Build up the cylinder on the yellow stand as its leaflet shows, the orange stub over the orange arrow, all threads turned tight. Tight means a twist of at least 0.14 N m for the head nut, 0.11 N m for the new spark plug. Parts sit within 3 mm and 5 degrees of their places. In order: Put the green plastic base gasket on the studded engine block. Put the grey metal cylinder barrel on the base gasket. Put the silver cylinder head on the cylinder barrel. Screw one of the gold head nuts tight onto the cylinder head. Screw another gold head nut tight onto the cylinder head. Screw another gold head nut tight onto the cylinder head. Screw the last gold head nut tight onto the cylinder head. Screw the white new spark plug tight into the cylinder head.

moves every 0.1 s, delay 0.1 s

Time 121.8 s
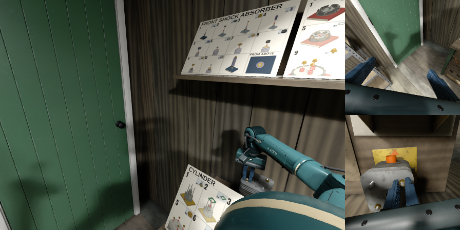C516 R586615391500600501419500558012e596565316 L383548245483553583591542492110e396576151 E450517

R500500500500523500500
R500500500500543500500
R500500500500551500500
R500500500500552500500
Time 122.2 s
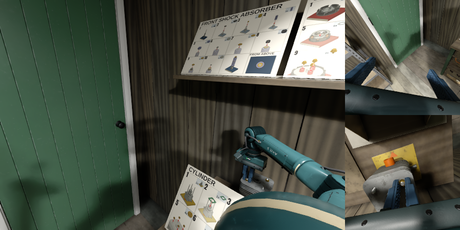C516 R586615391500600501443500582012e596566316 L383548245483553583591542492110e396576151 E450517

R500500500500553500500
R500500500500553500500
R500500500500553500500
R500500500500553500500
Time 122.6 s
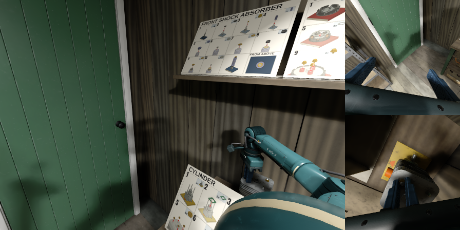C516 R586615390500600500519500598012e595569316 L383548245483553583591542492110e396576151 E450517

R500500500500552500500e496509500
R500500501500552500500
R500500501500553500500
R500500501500553500500
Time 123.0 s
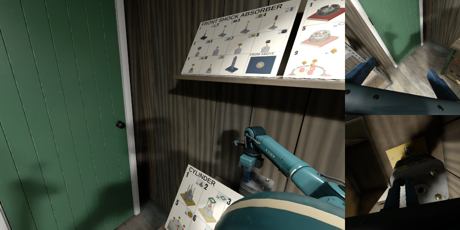C516 R586615390500600500578500563012e593572317 L383548245483553583591542492110e396576151 E450517

R500500501500553500500
R500500501501553499500
R501500501501554499500e499503499
R501500501500553500500
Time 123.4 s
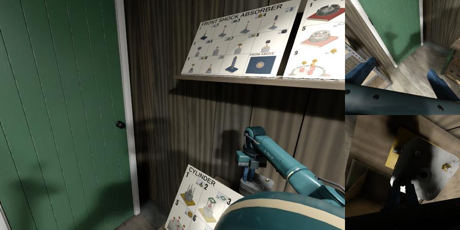C516 R585615390500600500599500487012e592575317 L383548245483553583591542492110e396577151 E450517

R501500501500553500500
R501500501500553500500e501498500
R501500501500553499500
R501500501500553499500e500499501
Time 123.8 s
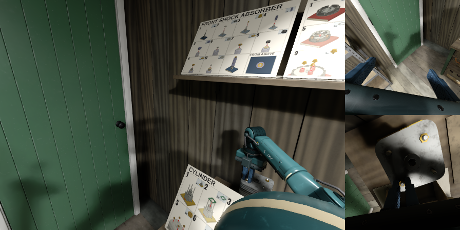C516 R585615390500600500551500414012e591576317 L383548245483553583591542492110e396577151 E450517

R501500501501553499500e501500499
R501500500500553499500
R501500500500553500500e501498500
R501500500500553500500
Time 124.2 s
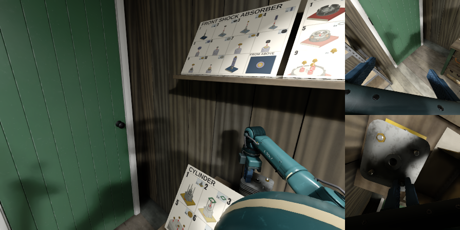C516 R585615390500600500473500404012e591576317 L383548245483553583591542492110e396576151 E450517

R501500500500552500500
R501500500500549499500
R501500500500531499500
hold
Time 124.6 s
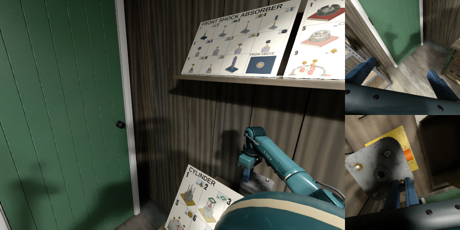C516 R585615390500600500413500451012e590578317 L383548245483553583591542492110e396576151 E450517

hold
R501500500500500500500
R501500500500500500510
R501500500500500500508
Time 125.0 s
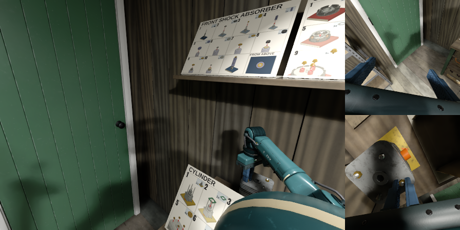C516 R585615390500600500409500459012e590578317 L383548245483553583591542492110e396576151 E450517

hold
hold
R500500500500496500500
R500500500500477500500
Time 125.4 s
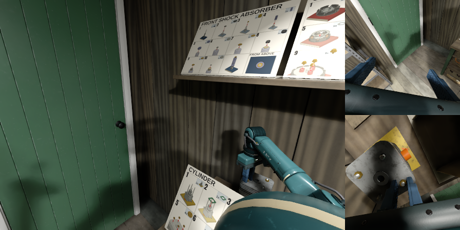C516 R586615390500600500408500460020e590578317 L383548245483553583591542492110e396577151 E450517

R500500500500457500500
R499500500500449500500
R499500500500447500500
R500500500500447500500
